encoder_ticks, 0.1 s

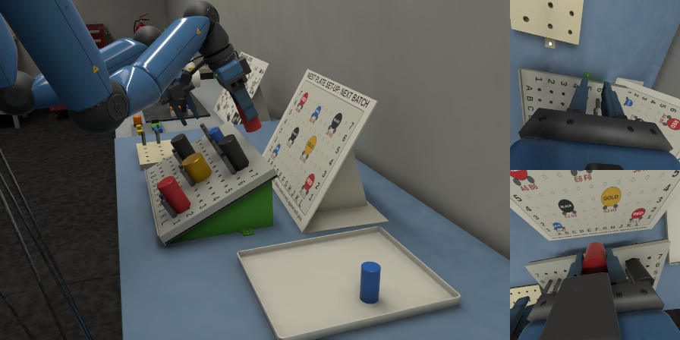R joints -23 18 100 -16 -99 37, 577 -77 215, 38 -14 -91, -35 -94 0, 39. L joints -9 6 106 -6 -88 -99, 552 161 162, 42 3 -91, 87 -31 39, 27. Torso joints 773. Base. Camera -27 -945 474, 54 76 -36, 81 -59 -4
1791,2254,3181,1860,919,2474,39,1942,2117,3252,1982,1049,917,27,773,0,0,2048

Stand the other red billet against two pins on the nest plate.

1713,2276,3144,1818,937,2544,30,2025,2145,3199,2021,1030,834,27,773,0,0,2048
